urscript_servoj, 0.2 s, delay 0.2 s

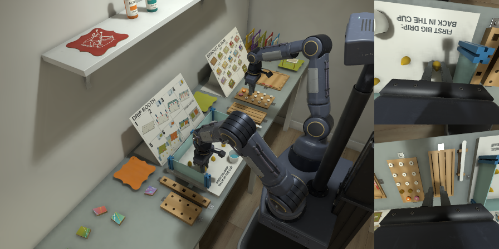R joints 2 20 -17 93 -15 63 -12, 447 -370 132, 0 1 -100, 0 100 1, 16. L joints -13 35 -4 106 -25 45 29, 444 148 30, -1 0 -100, -1 100 0, 20. Torso joints 470. Base. Camera 12 834 1097, 43 -58 -69, -83 -55 -6
servoj([0.0421, 0.3406, -0.2914, 1.6219, -0.2607, 1.0967, -0.2044]) # right
rq_move(218) # right
servoj([-0.2316, 0.6179, -0.0703, 1.8538, -0.4360, 0.7891, 0.5115]) # left
rq_move(208) # left
set_torso([0.470])
set_base([0.000, 0.000, 0.0000])

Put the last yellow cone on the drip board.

servoj([-0.2260, 0.6487, -0.0794, 1.8604, -0.4451, 0.7498, 0.5174]) # left
rq_move(254) # left
set_base([0.000, 0.000, 0.0002])
